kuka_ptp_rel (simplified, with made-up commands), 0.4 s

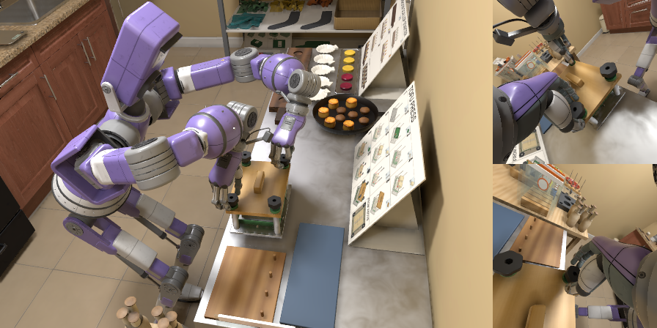R joints 155 29 -113 108 -64 113 1, 427 -163 132, 0 0 -100, -34 -94 0, 43, tips 14 18 124, 23 75 125, 6 76 125, -10 41 62. L joints 130 25 -85 72 126 -83 -63, 537 16 132, 0 1 -100, 36 93 1, 42, tips 14 -18 124, 23 -76 125, 6 -75 124, -10 -40 61. Torso joints 334. Base. Camera 728 -914 936, -24 72 -65, 97 23 -10

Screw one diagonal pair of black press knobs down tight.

R: PTP_REL {A1 2.07, A2 7.29, A3 3.58, A4 17.38, A5 -20.19, A6 -5.94, A7 -32.09}
R: GRIP(42.9)
R: SET_ring({ring_x -0.1, ring_y 0.2, ring_z 1.2})
L: PTP_REL {A1 12.09, A2 9.20, A3 -14.82, A4 23.11, A5 -18.06, A6 26.02, A7 54.86}
L: SET_middle({middle_x 0.0, middle_y -1.1, middle_z 1.0})
L: SET_ring({ring_x 0.0, ring_y -0.3, ring_z 2.7})
